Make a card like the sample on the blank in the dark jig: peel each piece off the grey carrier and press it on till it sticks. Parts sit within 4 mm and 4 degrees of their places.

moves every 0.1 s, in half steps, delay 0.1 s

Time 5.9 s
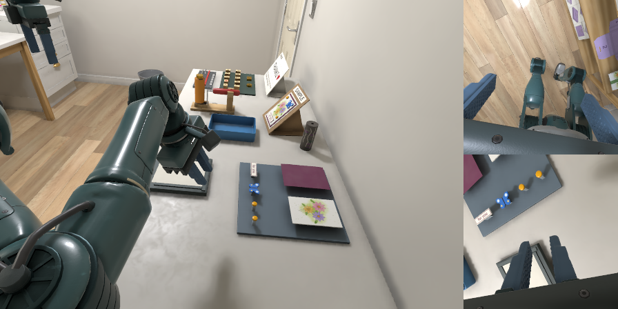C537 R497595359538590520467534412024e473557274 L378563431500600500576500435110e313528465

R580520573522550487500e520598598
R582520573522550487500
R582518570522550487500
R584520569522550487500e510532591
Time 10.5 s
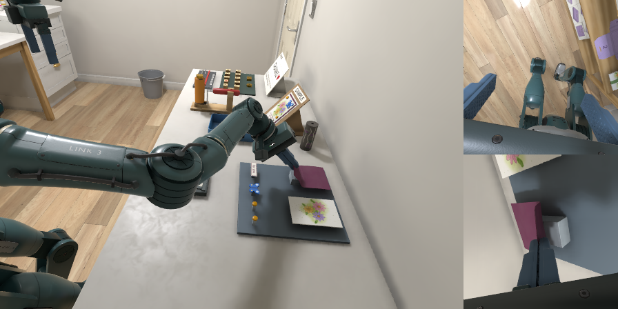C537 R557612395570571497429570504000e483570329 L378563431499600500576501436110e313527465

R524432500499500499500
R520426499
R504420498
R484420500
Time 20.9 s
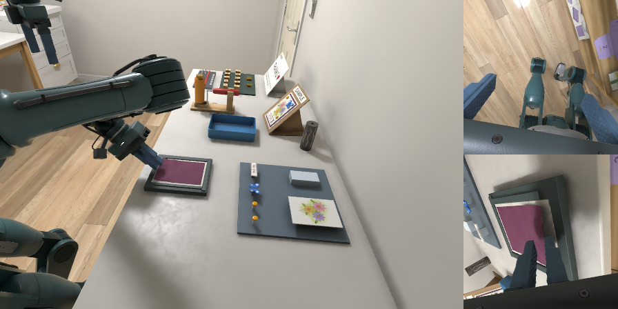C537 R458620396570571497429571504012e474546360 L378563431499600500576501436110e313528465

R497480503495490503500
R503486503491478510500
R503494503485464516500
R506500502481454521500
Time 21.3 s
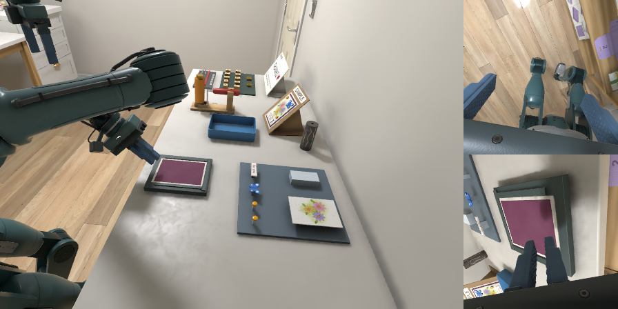C537 R457616396568573500427568495012e474542358 L378563431499600500576501436110e313528465

R509502502480448522500
R511502502480448522500
R511502502480448522500
R509502502479448524500
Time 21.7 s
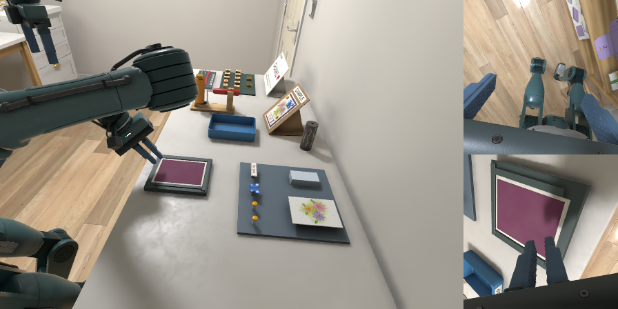C537 R459616397554584511426553459012e480538346 L378563431499600500576501436110e313528465

R509500502480448522500
R508500499480448522500e511486448
R510500498480448522500
R510500498480450522500
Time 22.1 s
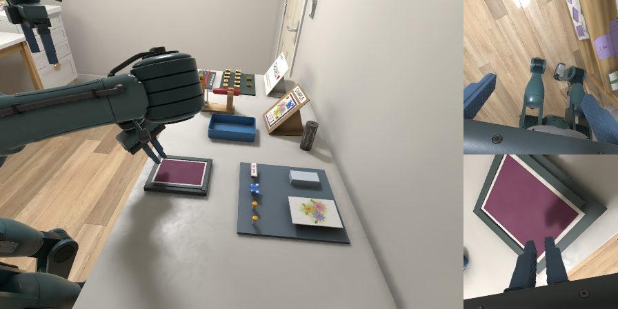C537 R461616397534593515441533426012e483535334 L378563431499600500576501436110e313528465

R511500496480448522500
R511500496479448521500
R510500495479448521500
R510498495481454521500
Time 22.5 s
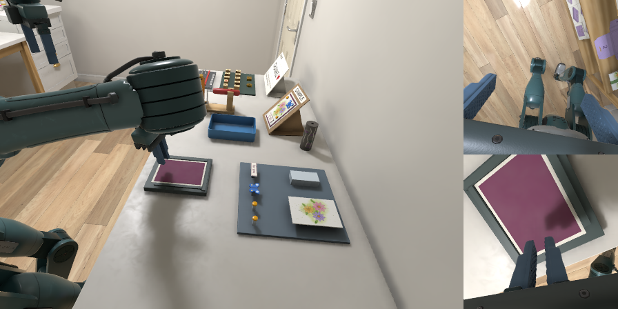C537 R463616396513599509469513406012e484535327 L378563431499600500576501436110e313528465

R507498495487466515500
R504500498492480509500
R501500499496490504500
R500500500
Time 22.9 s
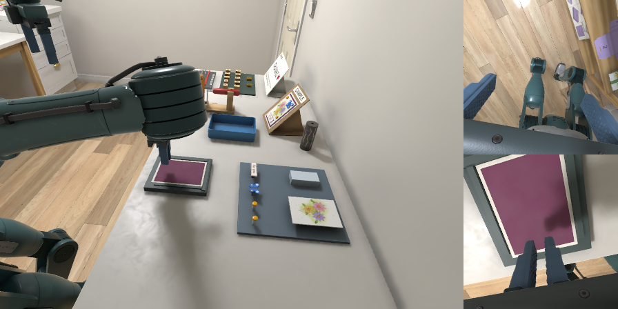C537 R464616396500600500494500400012e485537327 L378563431499600500576501436110e313528465

hold
hold
R499516501499500499510
R499532501
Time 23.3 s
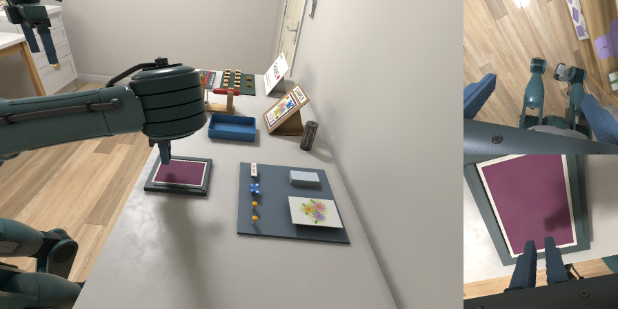C537 R464616396500600500495500400012e485537327 L378563431499600500576501436110e313528465

R499538501
R500536500
R500528500
R500520500
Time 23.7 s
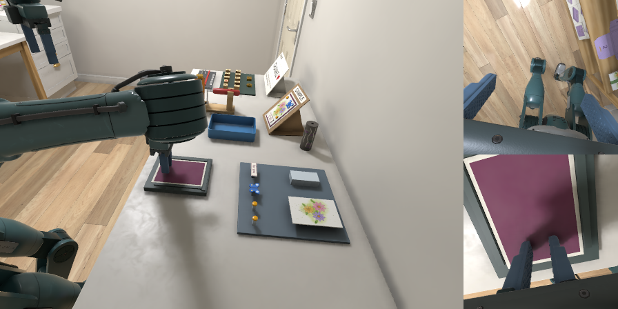C537 R464624396500600499495499400022e485540330 L378563431499600500576501436110e313528465

hold
hold
hold
R500508500500500500500
R503498500
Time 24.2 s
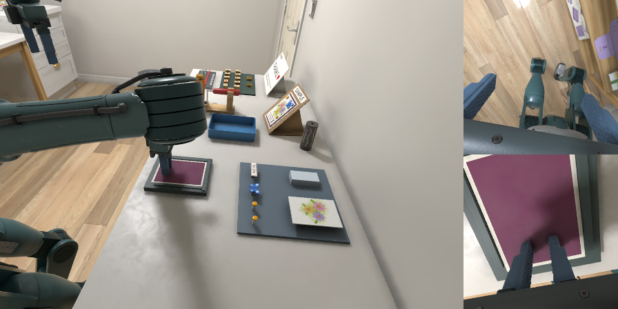C537 R464624396500600500495500400022e485541330 L377563431500600500576501436110e313528465

R510490501e500486494
R537490501
R559498496
R548512494
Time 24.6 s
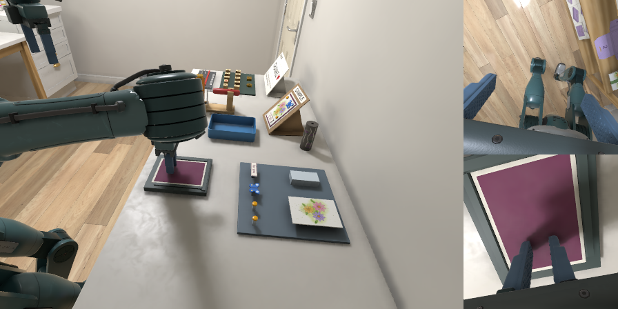C537 R469623396500600500495500400022e485540329 L377563431500600500576501436110e313528465

R521516497
R504512501
hold
hold
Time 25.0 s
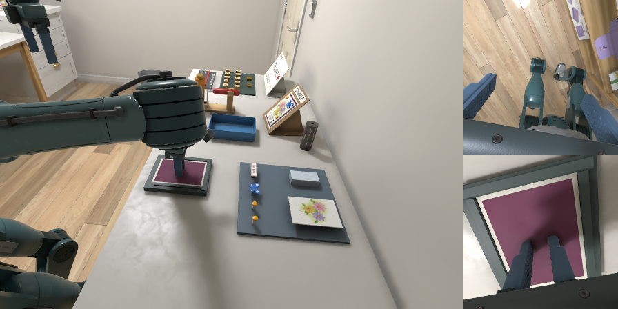C537 R474624395500600500495500400022e485541327 L377563431500600500576501436110e313528465

R503508500
R504498501
R511490499
R538492499
R559498496
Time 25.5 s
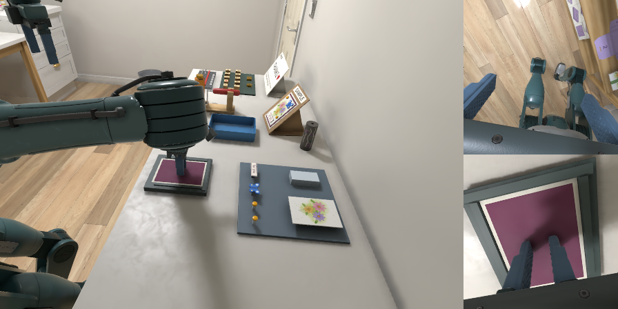C537 R476623395500600500496500400022e485541327 L378563431499600500577501436110e313528465

R548510497
R520516499
R503512500
hold
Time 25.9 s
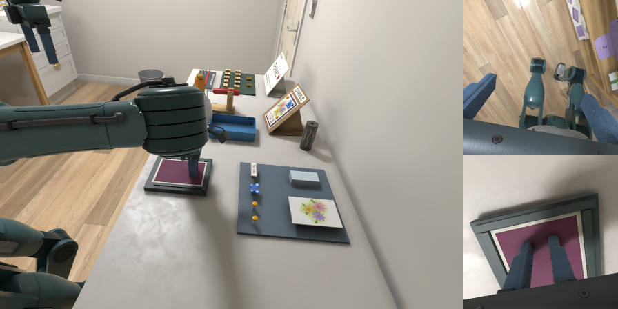C537 R483624395500600500495500400022e486542325 L377563431500600500576501436110e313528465

hold
R500508500
R501494501
R501482501
R500480500
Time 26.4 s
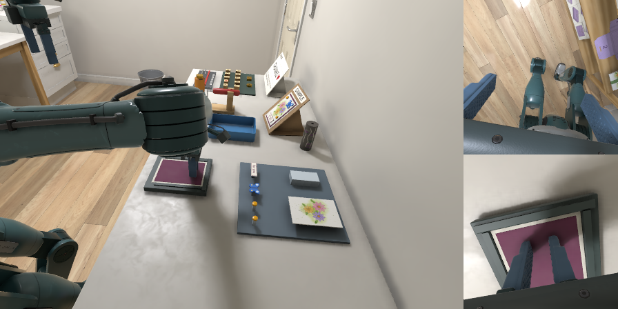C537 R484623395500600500495500400022e486542325 L378563431499600500576501436110e313528465

hold
hold
hold
R512484495500500500540
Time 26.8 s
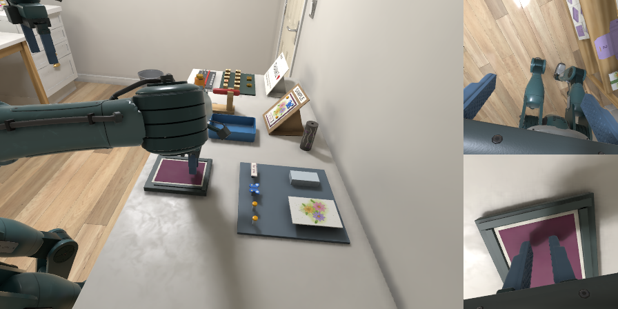C537 R484621395500600500495500400022e486541324 L378563431499600500576501436110e313528465

R528464487500500500540
R552452477500502500540
R573454469500502500540e499486465
R591470460498500493540e498486463
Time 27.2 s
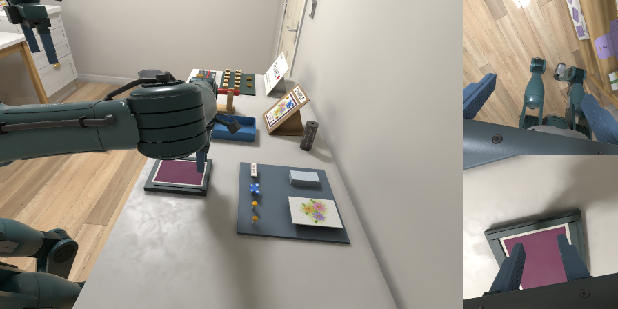C537 R492614391500600500495500400046e486540320 L378563431499600500576501436110e313528465

R598488456499498486540
R602500454499500486538
R603502453499500486500
R602502454499500486500
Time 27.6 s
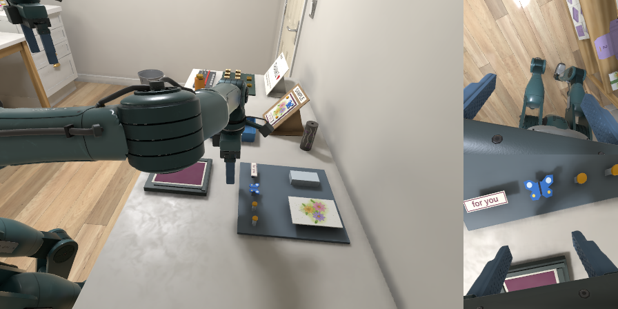C537 R513611382508600500495500400082e486539313 L378563431499600500576501436110e313528465

R602502454499500486500
R604502455498500487500
R602502454499500489500e502506504
R601502456501500487500e504506511
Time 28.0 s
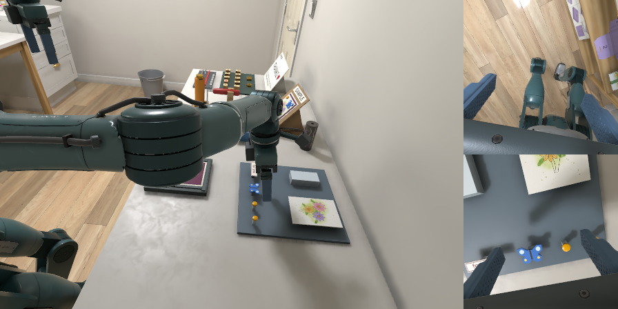C537 R535611372517599499495500400098e486541310 L378563431499600500576501436110e313528465

R595502459501500487500
R576502466498500490500
R552500477498500493500
R528500490
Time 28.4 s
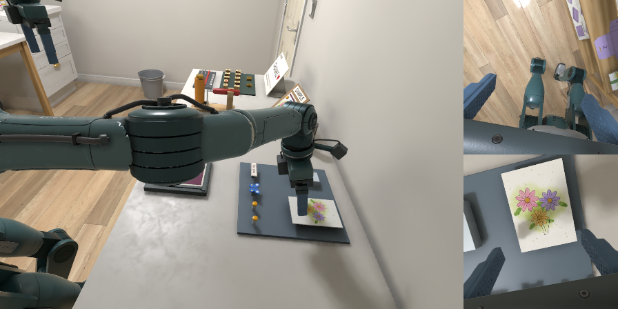C537 R553612363524597498495500400098e486543313 L378563431499600500576501436110e313528465

hold
hold
hold
R511508499
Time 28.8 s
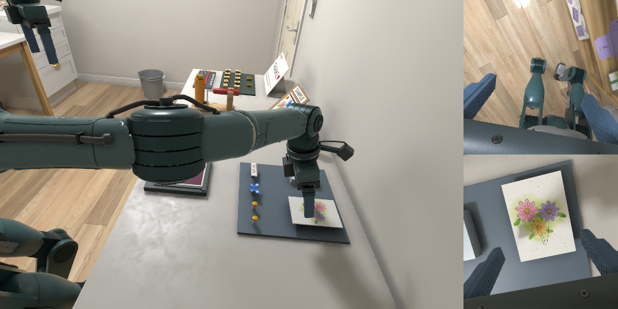C537 R555612362525597498495500400098e486544315 L378563431499600500576501436110e313528465

R524516497
R531522495
R534524495
R528522495
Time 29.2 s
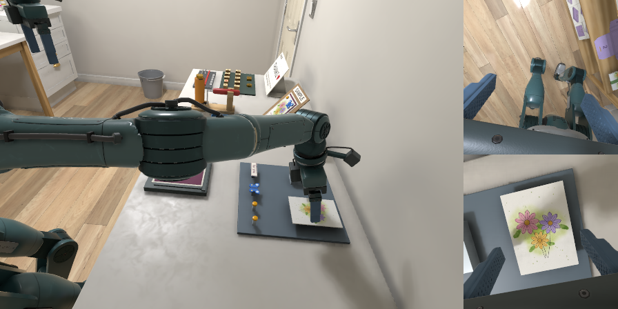C537 R560615362525597498495500400098e486547319 L378563431499600500576501436110e313528465

R518520497
R510520498
R506518500
R503512500
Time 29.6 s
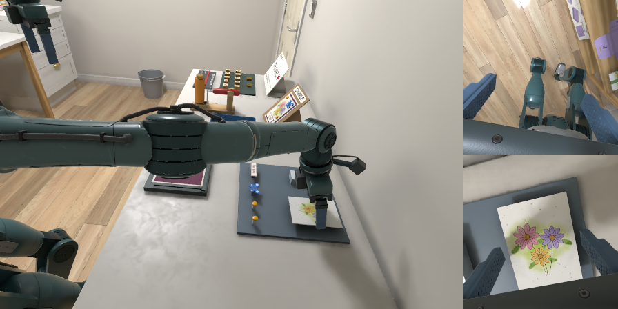C537 R564620361525597498495500400098e486552325 L378563431499600500576501436110e313528465

hold
hold
hold
R500500500500500500497
hold
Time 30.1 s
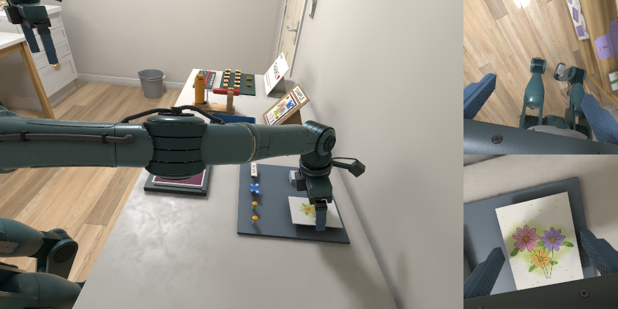C537 R564621361525597498495500400097e486553326 L378563431499600500576501436110e313528465

R499500499500500500497
hold
R500500500500500500497
hold
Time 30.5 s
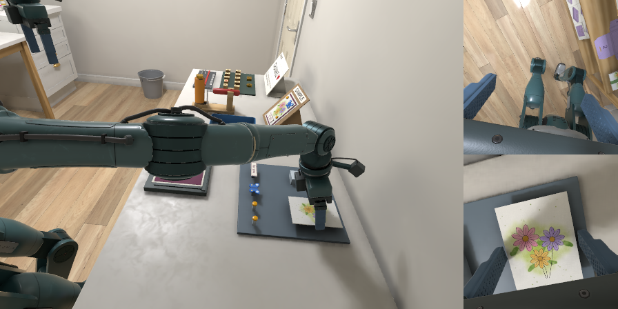C537 R564621361525597498495500400089e486553325 L378563431499600500576501436110e313528465

R500500500500500500497
hold
R500500500500500500497
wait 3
R497484500500500500497
